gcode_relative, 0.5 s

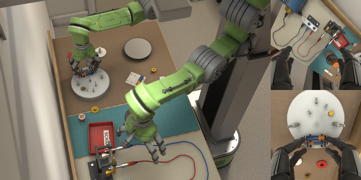R 556 -88 49, 0 0 -100, 99 11 0, 56, tips 18 -36 147, 18 36 146, -18 35 147, -18 -35 147. L 455 415 271, 0 0 -100, 60 -80 0, 126, tips 18 74 147, 18 -74 147, -18 -74 147, -18 74 147. Base. Camera 616 910 1347, -15 -54 -83, -97 26 1

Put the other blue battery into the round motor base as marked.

T1 G91 G1 X-16.4 Y6.5 Z45.9 A-0.2 B-0.1 C1.7 S59.8
T1 M100 (thumb) 0.0 -1.9 0.0
T1 M100 (index) 0.0 2.5 0.0
T1 M100 (middle) 0.0 3.0 0.6
T1 M100 (ring) 0.0 -3.0 0.6
